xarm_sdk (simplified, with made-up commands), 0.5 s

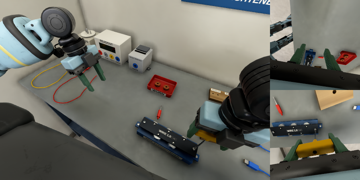R 347 -113 151, 0 1 -100, -2 -100 -1, 75. L 417 273 158, -7 -33 -94, 98 -17 -1, 54. Base. Camera 174 28 485, 61 23 -76, 36 -93 0
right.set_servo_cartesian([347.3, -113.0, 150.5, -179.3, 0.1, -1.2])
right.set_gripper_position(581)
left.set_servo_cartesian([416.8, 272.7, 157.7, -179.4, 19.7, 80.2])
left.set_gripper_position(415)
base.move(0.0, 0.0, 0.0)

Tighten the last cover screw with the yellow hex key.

right.set_servo_cartesian([346.9, -113.3, 151.0, -179.3, 0.1, 65.3])
right.set_gripper_position(494)
left.set_servo_cartesian([416.6, 272.6, 158.0, -179.3, 19.6, 80.2])
base.move(-0.1, 0.0, 0.0)
